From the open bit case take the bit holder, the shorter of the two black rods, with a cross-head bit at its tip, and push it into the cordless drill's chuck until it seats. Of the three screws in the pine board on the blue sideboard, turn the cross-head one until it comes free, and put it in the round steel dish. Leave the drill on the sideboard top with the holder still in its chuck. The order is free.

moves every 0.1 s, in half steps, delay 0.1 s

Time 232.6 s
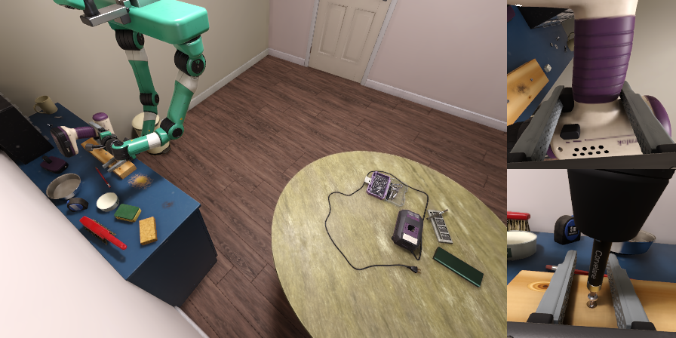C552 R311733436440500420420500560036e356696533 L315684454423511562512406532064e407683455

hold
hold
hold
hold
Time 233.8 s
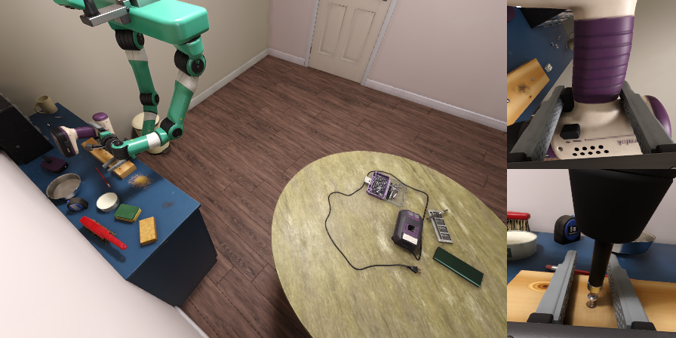C552 R311733436440500420420500560036e356696533 L315684454423511562512406531064e407683455

L508532501
L509530498
hold
L508530501
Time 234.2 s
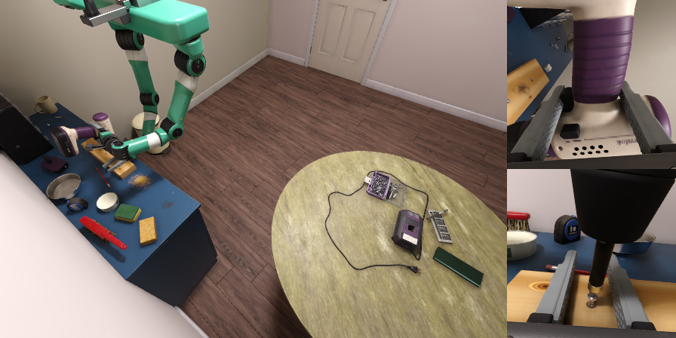C552 R311733436440500420420500560036e356696533 L315684454423511562512406532065e407683455

hold
hold
hold
hold
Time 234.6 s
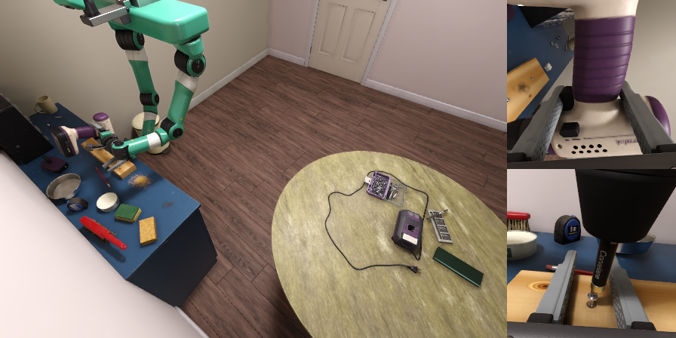C552 R311733436440500420420500560036e356696533 L315684454423511562512406532065e407683455

hold
hold
hold
hold
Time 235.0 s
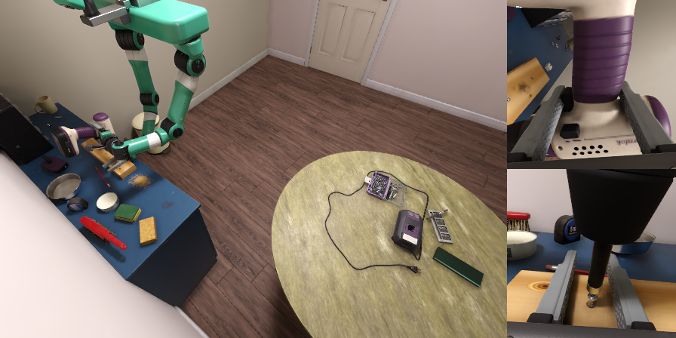C552 R311733436440500420420500560036e356696533 L315684454423511562512406531065e407684455

L506530501
hold
hold
hold
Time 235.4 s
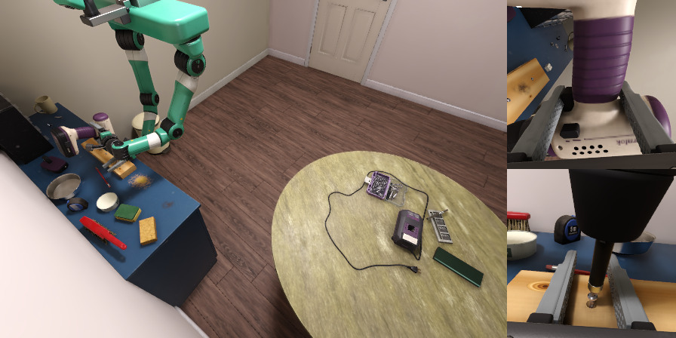C552 R311733436440500420420500560036e356696533 L315684454423511562511406531065e407683455

hold
hold
hold
hold
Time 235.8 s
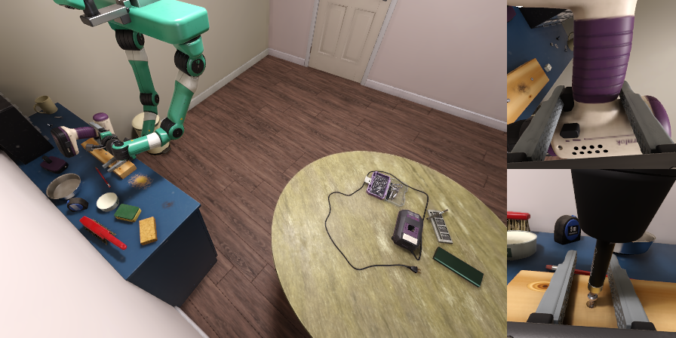C552 R311733436440500420420500560036e356696533 L315684454423511562512406531065e407683455

hold
hold
hold
hold
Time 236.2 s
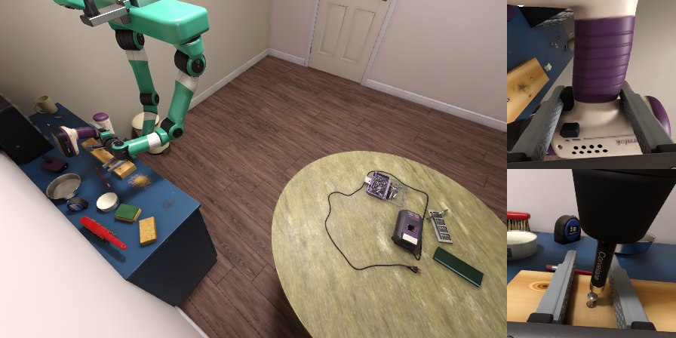C552 R311733436440500420420500560036e356696533 L315684454423511562512406531065e407683455

hold
hold
hold
hold
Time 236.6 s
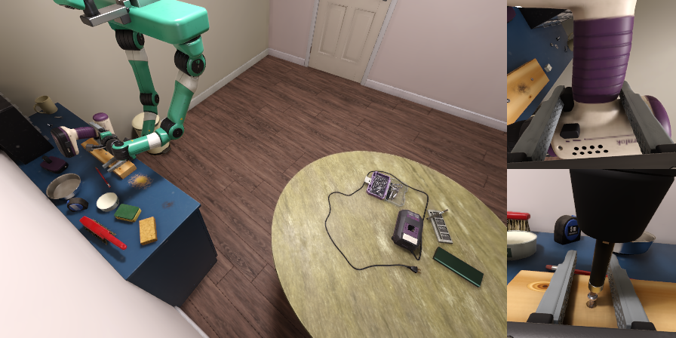C552 R311733436440500420420500560036e356696533 L315684454423511562512406532064e407683455

hold
hold
hold
hold
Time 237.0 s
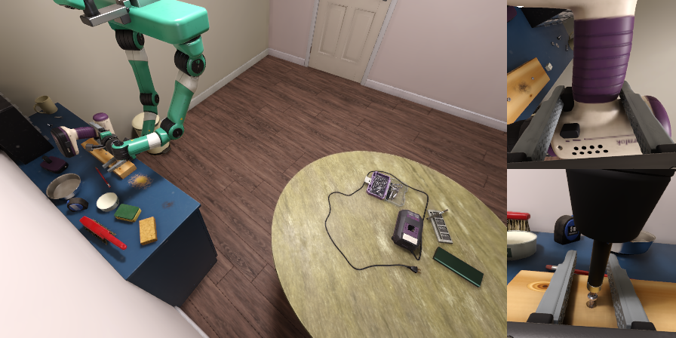C552 R311733436440500420420500560036e356696533 L315684454423511562512406531065e407683455

hold
hold
hold
hold
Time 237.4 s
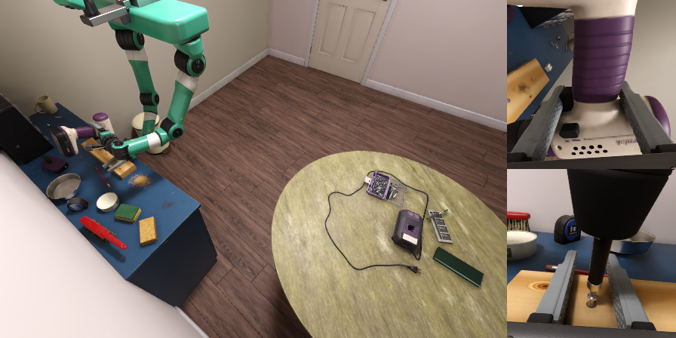C552 R311733436440500420420500560036e356696533 L315684454423511562511406531064e407683455

hold
hold
hold
hold
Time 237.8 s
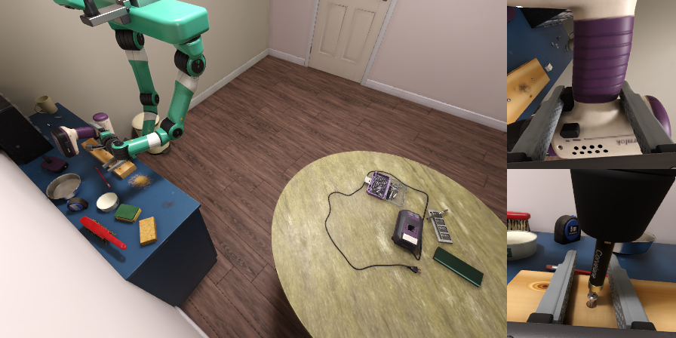C552 R311733436440500420420500560036e356696533 L315684454423512562511406532065e407683455

hold
hold
hold
hold
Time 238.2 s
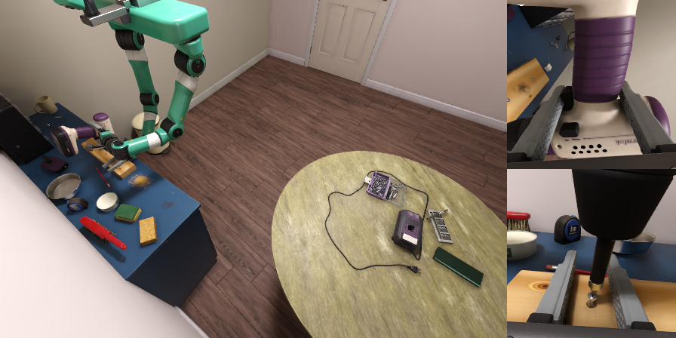C552 R311733436440500420420500560036e356696533 L315684454423511562512406532064e407683455

hold
hold
hold
hold
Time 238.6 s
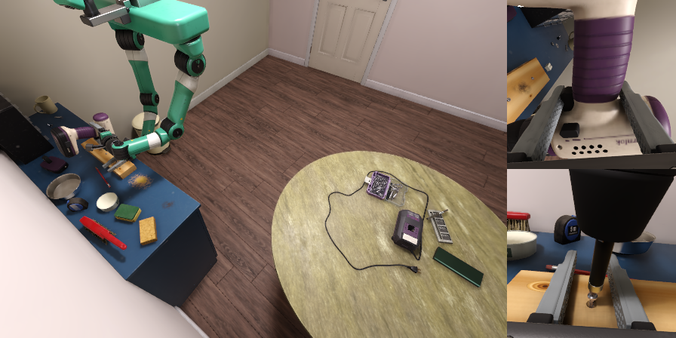C552 R311733436440500420420500560036e356696533 L315684454423511562512406532064e407683455

hold
hold
hold
hold
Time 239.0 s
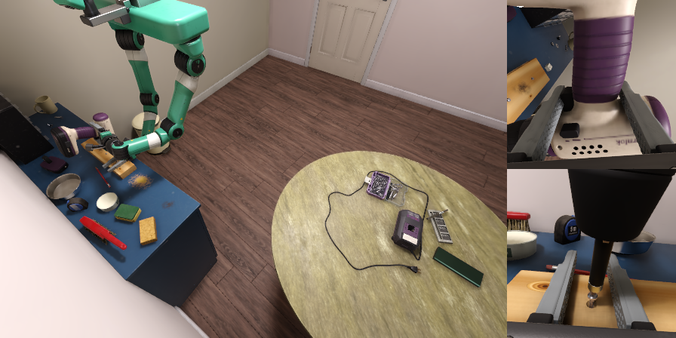C552 R311733436440500420420500560036e356696533 L315684454423511562512406531064e407683455

hold
hold
hold
hold
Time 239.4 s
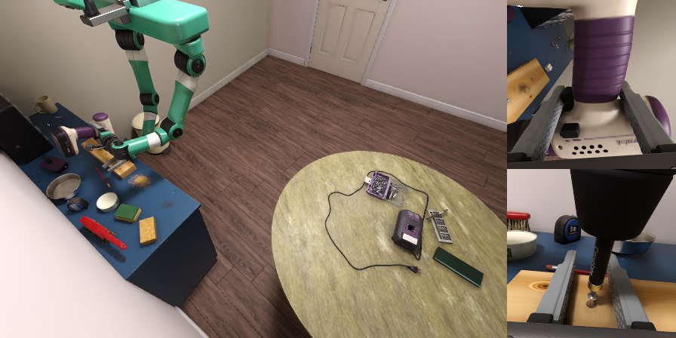C552 R311733436440500420420500560036e356696533 L315684454423512562511406531065e407683455

hold
hold
hold
hold
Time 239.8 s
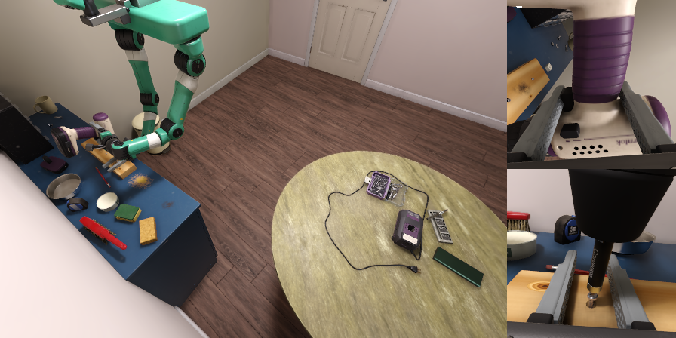C552 R311733436440500420420500560036e356696533 L315684454423511562512406531065e407683455

hold
hold
hold
hold
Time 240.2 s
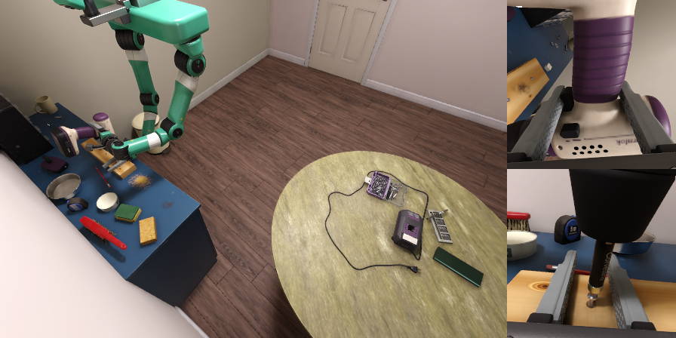C552 R311733436440500420420500560036e356696533 L315684454423511562512406532065e407683455

hold
hold
hold
hold
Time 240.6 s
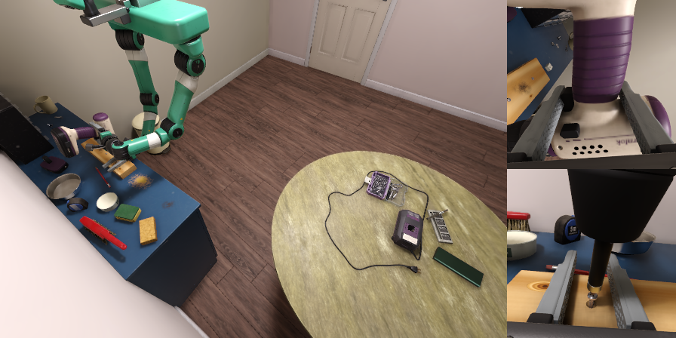C552 R311733436440500420420500560036e356696533 L315684454423511562512406531064e407683455

hold
hold
hold
hold
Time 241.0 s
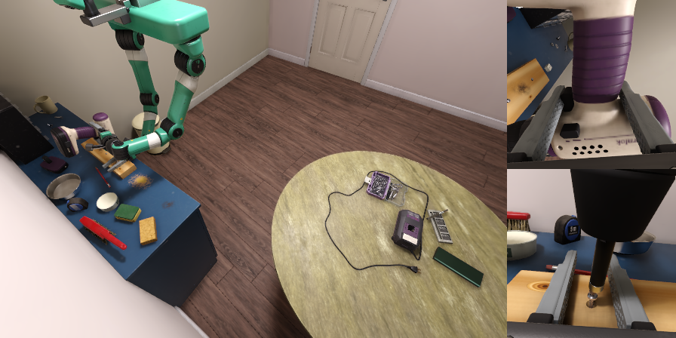C552 R311733436440500420420500560036e356696533 L315684454423511562512406532064e407683455

hold
hold
hold
hold
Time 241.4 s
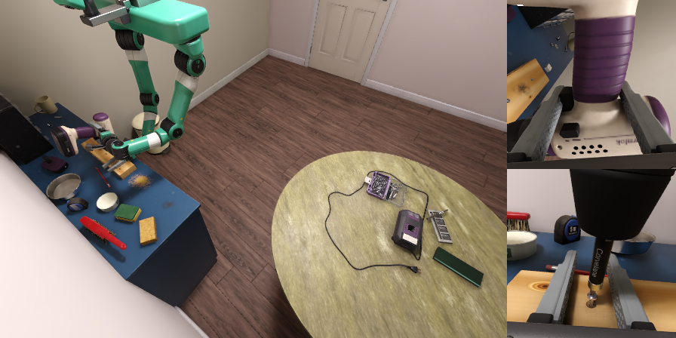C552 R311733436440500420420500560036e356696533 L315684454423511562512406531064e407683455

hold
hold
hold
hold
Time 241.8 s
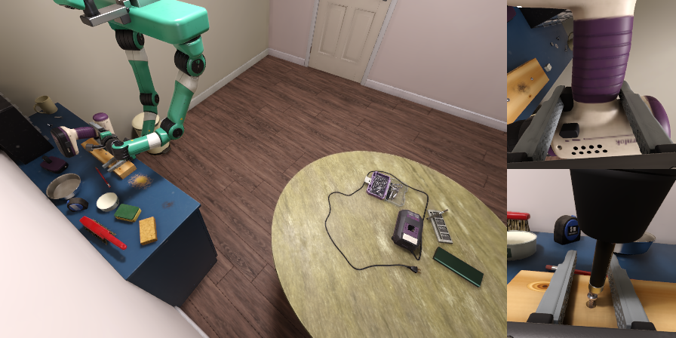C552 R311733436440500420420500560036e356696532 L315683453423511562512406531064e407683455

hold
hold
hold
hold
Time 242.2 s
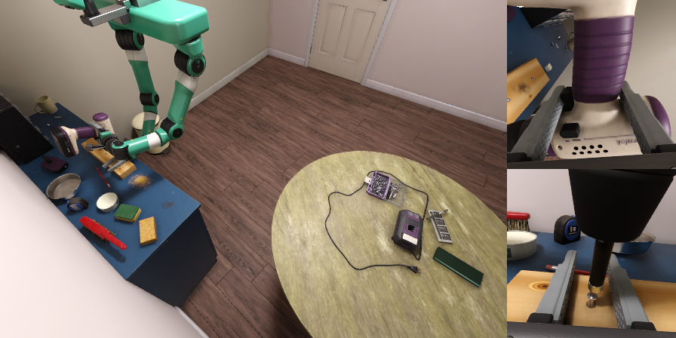C552 R311733436440500420420500560036e356696532 L315684454423511562512406531065e407683455

hold
hold
hold
hold
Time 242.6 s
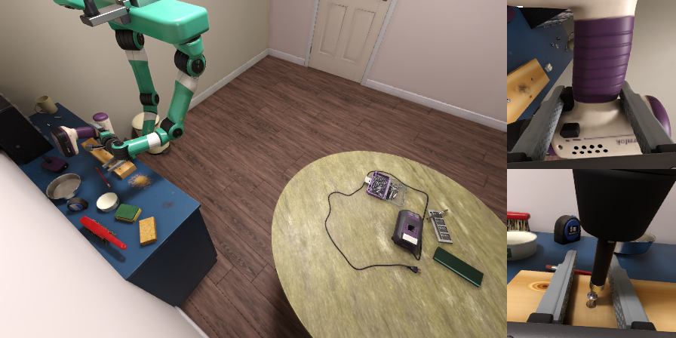C552 R311733436440500420420500560036e356696533 L315684454423511562512406532065e407683455

hold
hold
hold
hold
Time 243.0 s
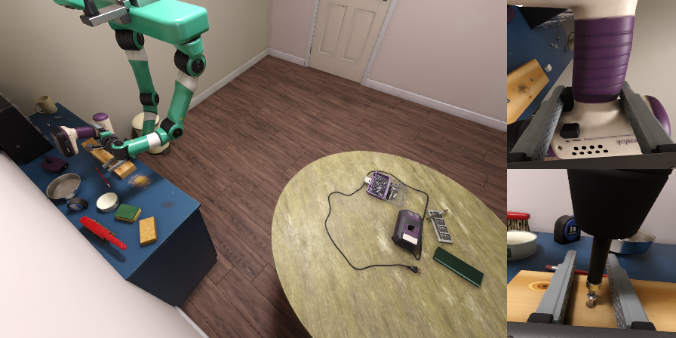C552 R311733436440500420420500560036e356696533 L315684454423511563512406531065e407683455

L507530502
L508530501
L508528501
hold
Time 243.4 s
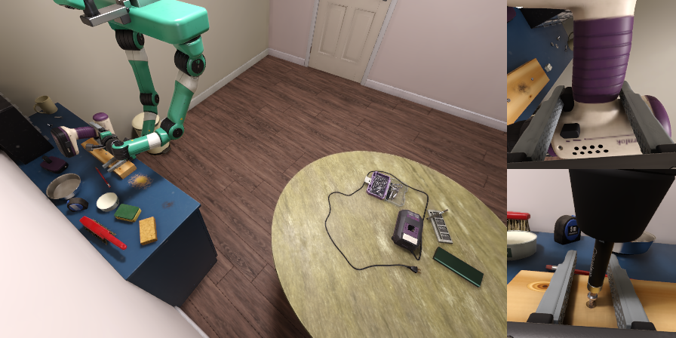C552 R311733436440501420420500560036e356696533 L316684454423512562512406532065e407683455

L507524499
hold
hold
L506524501
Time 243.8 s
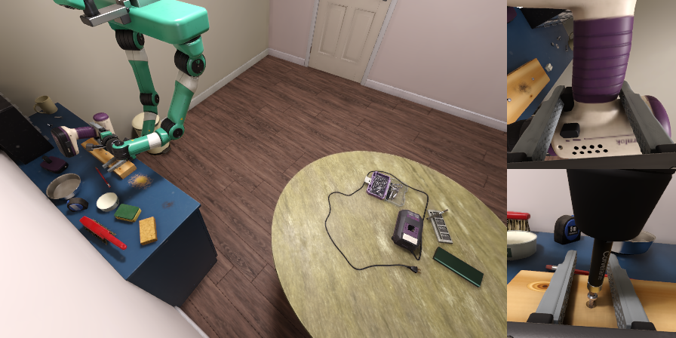C552 R311733436440500420420500560036e356696533 L316684453423511562512406532064e407684455

hold
hold
hold
hold
